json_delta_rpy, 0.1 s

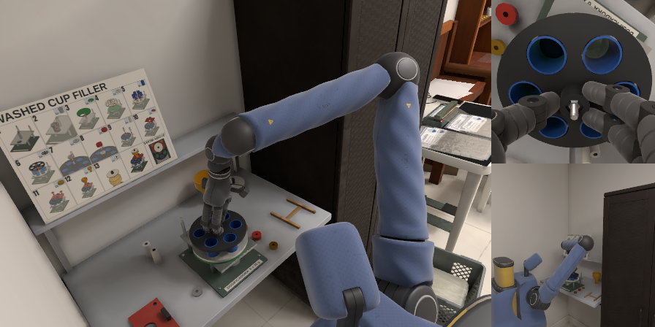R 543 -19 164, 14 11 -98, -57 82 1, 22, tips 0 -25 176, 15 19 178, -15 21 178. Base. Camera -143 290 838, 71 -45 -54, -58 -81 -10

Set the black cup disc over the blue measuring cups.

{"arm": {"position": {"x": 0.1, "y": -0.1, "z": 10.2}, "grip": 0.18, "thumb": {"thumb_x": 0.0, "thumb_y": -1.4, "thumb_z": 0.1}, "index": {"index_x": 0.0, "index_y": 1.8, "index_z": 0.1}, "middle": {"middle_x": 0.0, "middle_y": 1.8, "middle_z": 0.1}}}
